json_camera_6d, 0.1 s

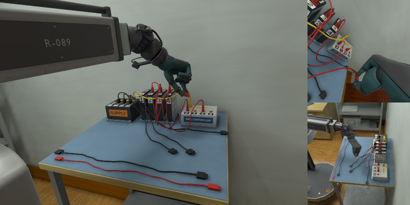R 103 -38 644, 37 93 1, 72 -30 63, 0, tips 13 37 122, 16 63 122, 7 32 71, -8 28 65, -17 31 57. Base. Camera 386, -9 -95 -31
{"arm": {"position": [0.103, -0.038, 0.644], "rotation": [-0.588, 0.226, 0.777, 0.717, -0.298, 0.630], "gripper": 0.000, "thumb": [0.013, 0.037, 0.122], "index": [0.016, 0.063, 0.122], "middle": [0.007, 0.032, 0.071], "ring": [-0.008, 0.028, 0.065], "little": [-0.017, 0.031, 0.057]}, "base": [0.000, 0.000, 0.000]}

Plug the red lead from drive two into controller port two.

{"arm": {"position": [0.129, -0.076, 0.664], "rotation": [-0.680, 0.134, 0.721, 0.651, -0.342, 0.678], "gripper": 0.000, "thumb": [0.016, 0.054, 0.115], "index": [0.018, 0.047, 0.118], "middle": [0.007, 0.032, 0.070], "ring": [-0.008, 0.028, 0.063], "little": [-0.016, 0.031, 0.057]}, "base": [0.000, 0.000, 0.000]}
